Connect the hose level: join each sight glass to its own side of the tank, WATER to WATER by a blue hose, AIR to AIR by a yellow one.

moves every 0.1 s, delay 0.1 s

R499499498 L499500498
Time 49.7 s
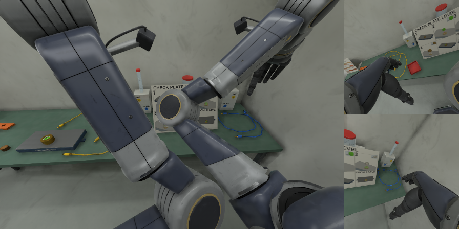C537 R573543346499600508560495580096t515488623i521606624m504606625r487607622l472604602e505545309 L466549315508600503541499409096t515512623i521394624m504394625r487393622l472396602e507558263

R501499502502501499500 L496499500501498500500
R504500508504503497500 L492499502503496501500e501501499
R509501516507505495500 L485499504505492502500e504500495
R514502524510508493500 L478500507507487503500e504499494
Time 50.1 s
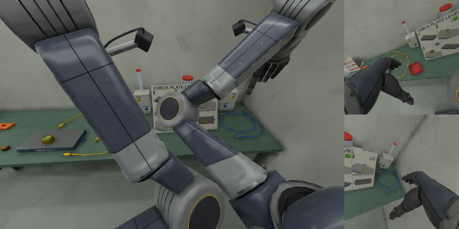C537 R574544349502599512562490578096t515488623i521606624m504606625r487607622l472604602e505547309 L463549316507600506545502411096t515512623i521394624m504394625r487393622l472396602e508559263

R516502529512510492500 L474499509508485504500e502505498
R516502531513510492500 L474499509509484504500e498512504
R516503531513510491500 L473500509509484504500e494515509
R517503531513510491500 L473500510509484504500
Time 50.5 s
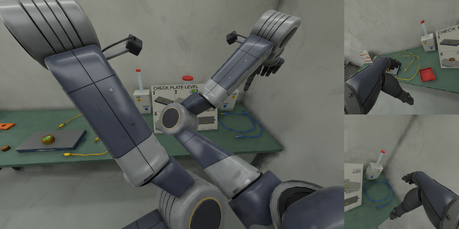C537 R582545363517595528570469564096t515488623i521606624m504606625r487607622l472604602e506557312 L452549321498598519564515425096t515512623i521394624m504394625r487393622l472396602e508561262

R517503531513510491500 L473499510509484504500
R517503531513510491500 L474499510509484504500
R517503531513510491500 L474499509509484504500
R516502531514510491500 L473499509509484505500e484521514
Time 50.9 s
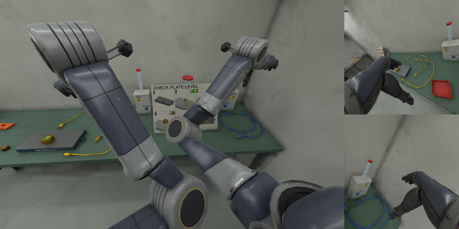C537 R591546378534584541573449545096t515488623i521606624m504606625r487607622l472604602e510571314 L440548327487594530579529446096t515512623i521394624m504394625r487393622l472396602e504568267

R517502531514510491500 L473500510509484504500e481522515
R517503532513510491500 L473500510509485504500e482518513
R516503532513510491500 L474500510508485504500e485515510
R516503531513510491500 L474500510509484504500
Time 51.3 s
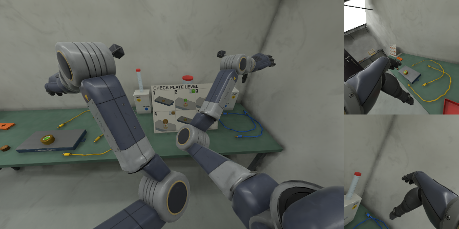C537 R600547393552570550570432522096t515488623i521606624m504606625r487607622l472604602e519582316 L427548332472589537587540470096t515512623i521394624m504394625r487393622l472396602e497576273

R514503526511508493500 L474500511509484504500
R510502518508505495500 L474500511509484504500
R505500508505503497500 L473499510509484504500
R501499501 L473500510509485504500
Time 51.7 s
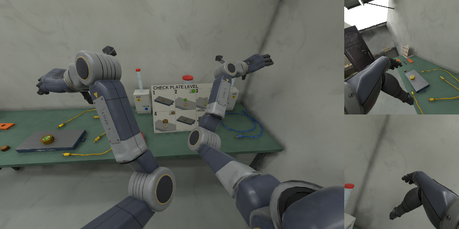C537 R606548404564557552564424504096t515488623i521606624m504606625r487607622l472604602e530587318 L415548337457581540588547498096t515512623i521394624m504394625r487393622l472396602e489582277

L478500508507488503500
L485500505505491502500
L492499502503495501500
hold
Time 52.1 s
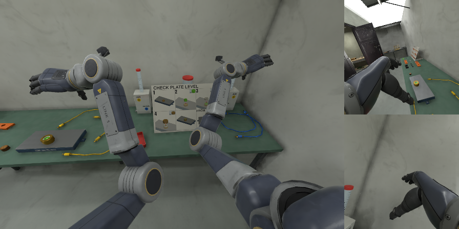C537 R606548405564556552564423503096t515488623i521606624m504606625r487607622l472604602e531588318 L407548341447575539585550518096t515512623i521394624m504394625r487393622l472396602e481584282

hold
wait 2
L499500499
R499498498
R498497497 L498500498
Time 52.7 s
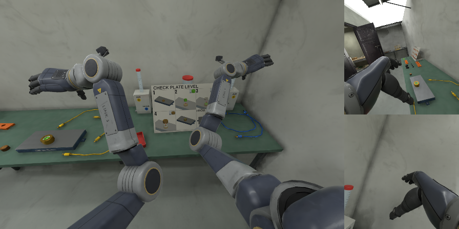C537 R606548405564556552564423503096t515488623i521606624m504606625r487607622l472604602e531588318 L406548341447575539585550518096t515512623i521394624m504394625r487393622l472396602e480584282

hold
hold
L499499498
hold
hold
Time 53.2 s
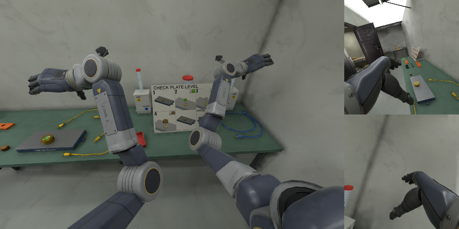C537 R606548404564556552564423503096t515488623i521606624m504606625r487607622l472604602e531587318 L406548341447575539585550518096t515512623i521394624m504394625r487393622l472396602e480584282

Re506503500
Re514507500
Re518508500
Re519508500
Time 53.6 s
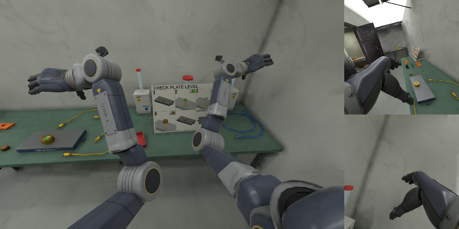C537 R606548404564556552564423503096t515488623i521606624m504606625r487607622l472604602e534589318 L406548341447575539585550518096t515512623i521394624m504394625r487393622l472396602e480584282

Re520507500
hold
Re507501500
hold
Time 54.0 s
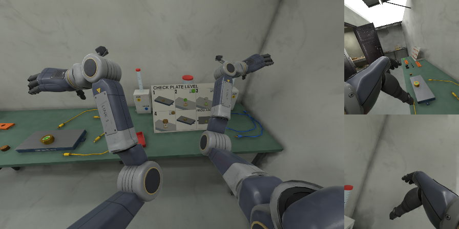C537 R605548404564556552564423503096t515488623i521606624m504606625r487607622l472604602e541592318 L406547341447575539585550518096t515512623i521394624m504394625r487393622l472396602e480584282

hold
hold
hold
Le487507504
Le477512506
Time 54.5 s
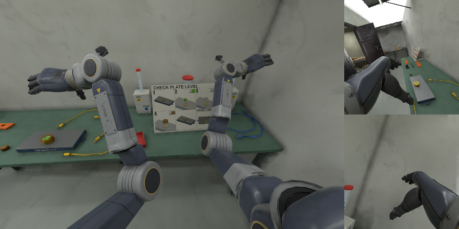C537 R605548404564556552564423503096t515488623i521606624m504606625r487607622l472604602e542592318 L406547341447575539585550518096t515512623i521394624m504394625r487393622l472396602e480584282

Le475511506
Le476508506
Le480506505
hold
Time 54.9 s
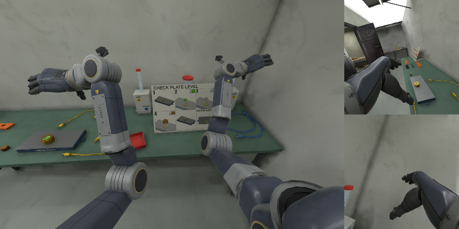C537 R606548404564556552564423503096t515488623i521606624m504606625r487607622l472604602e542592318 L406548341447575539584550518096t515512623i521394624m504394625r487393622l472396602e470588285

hold
L500499498501500500500
hold
hold
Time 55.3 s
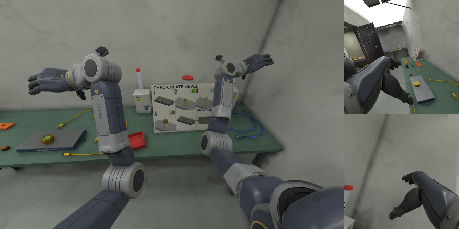C537 R606548404564556552564423503096t515488623i521606624m504606625r487607622l472604602e542592318 L406548341447575539584550519096t515512623i521394624m504394625r487393622l472396602e468589285

hold
L497498498
L493495497502499501500e491500502
L489492496505499501500e484502503
L485490495506500501500e480503504
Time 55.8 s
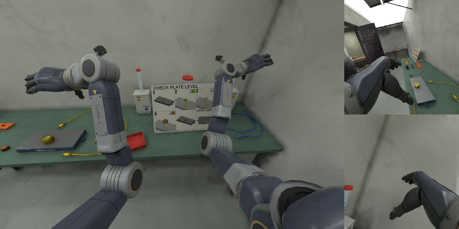C537 R606548404564556552564424503096t515488623i521606624m504606625r487607622l472604602e542592318 L404546341446573541584551521096t515512623i521394624m504394625r487393622l472396602e466589285

L482487493507500503500e476504504
L480484492509500504500e471504503
L479483491510500504500e465504502
L478482490509501505500e461505500
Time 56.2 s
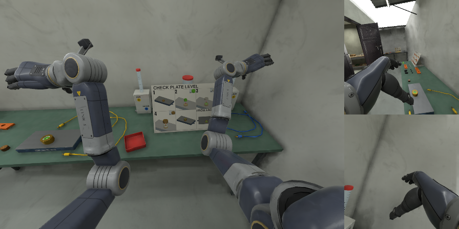C537 R606548404564556552564423503096t515488623i521606624m504606625r487607622l472604602e542592318 L396540339443566549582551527096t515512623i521394624m504394625r487393622l472396602e456591287

L479482490509503507500e458505497
L481483490509504508500e454506493
L483486491507504508500e452506489
L486490492505505508500e451506485
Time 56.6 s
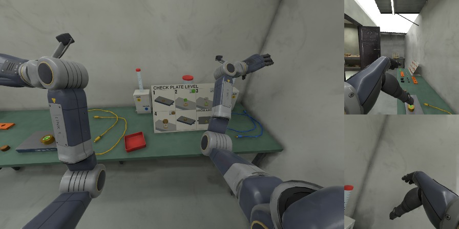C537 R606548404564556552564423503096t515488623i521606624m504606625r487607622l472604602e542592318 L388532335438552559577556530096t515512623i521394624m504394625r487393622l472396602e437593285

L489495493503507508500e451506480
L491502494501508508500e453507476
L493509496498509507500e455507472
L494517497496509505500e458506468
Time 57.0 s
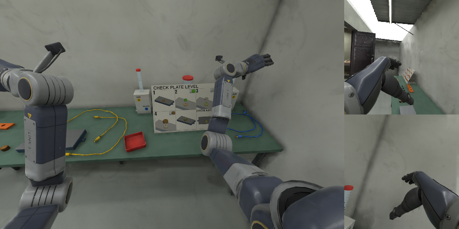C537 R606548404564556552564423503096t515488623i521606624m504606625r487607622l472604602e542592318 L383531334439543567572565524096t515512623i521394624m504394625r487393622l472396602e416596277

L496524497494509503500e461505465
L497530496492509502500e466505464
L497535494490509501500e471505463
L498539493489508499500e475504463
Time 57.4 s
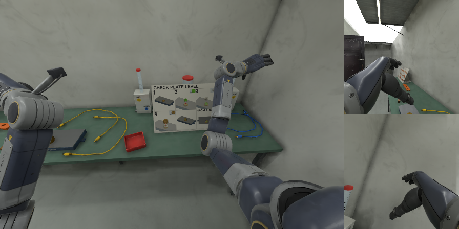C537 R606548404564556552564423503096t515488623i521606624m504606625r487607622l472604602e542592318 L382543333446547570571570507096t515512623i521394624m504394625r487393622l472396602e398598262

L499541492489507497500e479502465
L500541490489506495500e484503468
L500539489490505495500e487502470
L501535488491505495500e490501473
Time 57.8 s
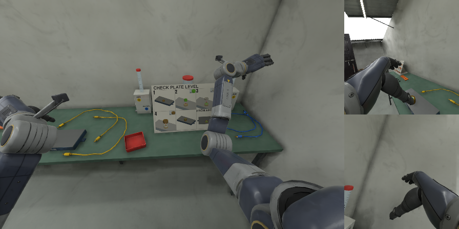C537 R606548404564556552564423503096t515488623i521606624m504606625r487607622l472604602e542592319 L382562329456561566574566488096t515512623i521394624m504394625r487393622l472396602e389600246

L501531489492504495500e493501477
L502525490493503495500e495501483
L502519492495502496500e497500488
L502512494497501498500e498500493
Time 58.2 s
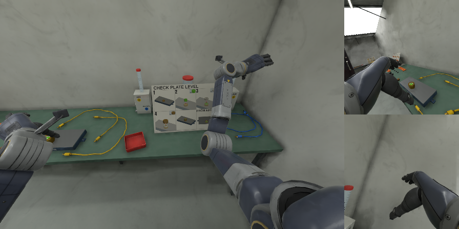C537 R606548404564556552564423503096t515488623i521606624m504606625r487607622l472604602e542592319 L383576325464571561578559477096t515512623i521394624m504394625r487393622l472396602e385601235

L501505497498501499500
hold
hold
hold
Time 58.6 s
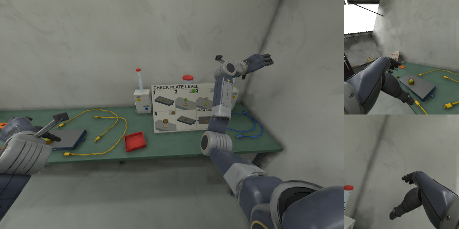C537 R606547404564556552564423503096t515488623i521606624m504606625r487607622l472604602e542592319 L383578324466573560578557475096t515512623i521394624m504394625r487393622l472396602e385601232

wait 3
L501498498
hold
L501499499
hold
hold
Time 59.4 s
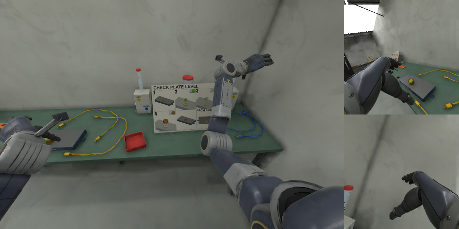C537 R606547404564556552564423503096t515488623i521606624m504606625r487607622l472604602e542592319 L383578324466573560578557475096t515512623i521394624m504394625r487393622l472396602e385601233

R500499498501500500500
R498496498502499501500
R494490498505498502500e502499500
R490484497509497503500e505499500
R485480495512495505500e506500500
